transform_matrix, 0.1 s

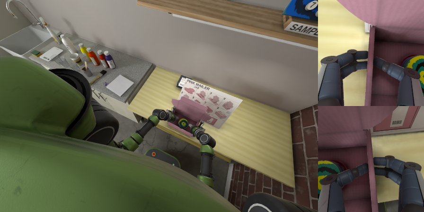R 463 -131 45, 58 -9 -81, -7 -100 5, 5, tips 0 -11 128, 12 11 130, -12 11 130. L 481 89 43, 59 0 -81, -7 -100 -5, 5, tips 0 10 129, 12 -12 131, -12 -11 130. Base. Camera 89 28 916, 42 21 -89, 45 -90 0
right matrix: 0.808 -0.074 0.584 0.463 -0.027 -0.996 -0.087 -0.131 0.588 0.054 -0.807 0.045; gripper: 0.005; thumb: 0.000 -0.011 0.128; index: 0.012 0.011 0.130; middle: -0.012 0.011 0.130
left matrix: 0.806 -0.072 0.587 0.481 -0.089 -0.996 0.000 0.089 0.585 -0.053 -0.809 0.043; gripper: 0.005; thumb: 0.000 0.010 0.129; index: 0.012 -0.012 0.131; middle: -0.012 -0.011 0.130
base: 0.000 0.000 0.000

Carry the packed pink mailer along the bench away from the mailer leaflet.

right matrix: 0.808 -0.074 0.585 0.463 -0.028 -0.996 -0.087 -0.131 0.589 0.054 -0.806 0.047; gripper: 0.000; thumb: 0.000 0.000 0.121; index: 0.012 0.003 0.126; middle: -0.012 0.003 0.126
left matrix: 0.806 -0.072 0.588 0.481 -0.089 -0.996 0.000 0.088 0.585 -0.053 -0.809 0.045; gripper: 0.000; thumb: 0.000 -0.001 0.122; index: 0.012 -0.002 0.126; middle: -0.012 -0.003 0.126
